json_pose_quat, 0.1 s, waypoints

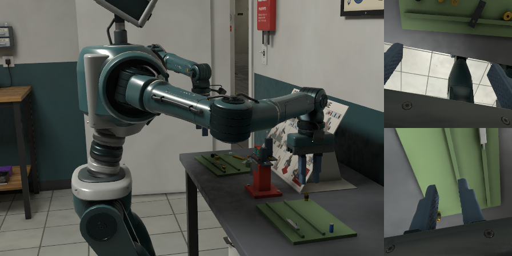R 484 -314 969, -1 0 -100, -100 -4 1, 26. L 314 252 990, -1 0 -100, -1 -100 0, 110. Base. Camera -25 -1442 1379, 17 96 -22, 98 -18 -3
{"right": {"position": [0.484, -0.314, 0.969], "rotation": [0.002, 0.720, -0.694, -0.002], "gripper": 0.026}, "left": {"position": [0.314, 0.252, 0.990], "rotation": [0.001, 1.000, -0.005, -0.004], "gripper": 0.110}, "base": [0.000, 0.000, 0.000]}

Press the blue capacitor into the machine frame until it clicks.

{"right": {"position": [0.497, -0.382, 0.937], "rotation": [0.002, 0.713, -0.701, 0.004]}, "left": {"position": [0.314, 0.251, 0.991], "rotation": [0.000, 1.000, 0.000, 0.000]}}
